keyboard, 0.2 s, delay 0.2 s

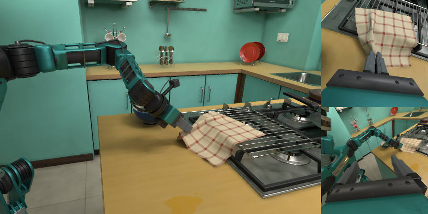R -275 -8 253, 17 31 93, 98 8 -21, 94. L 92 313 652, 68 66 32, 43 -1 -90, 8. Camera 1272, 1 35 94, 100 -2 0

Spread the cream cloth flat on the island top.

L> a8 f12 s24
